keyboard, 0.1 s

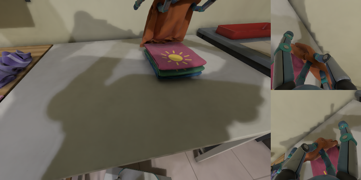R 200 32 468, -26 50 83, 17 87 -47, 3, tips 0 -1 122, 76 0 122, 0 15 120, -75 0 122. L 73 30 450, -9 49 87, -34 -83 44, 3, tips 0 -1 121, 75 0 122, 0 -17 119, -75 0 122. Base. Head 9 46. Camera 242, 0 72 70, 100 0 0

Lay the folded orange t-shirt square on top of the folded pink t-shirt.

R> d1 f1 s5 x3 L> d2 f1 s5 x3
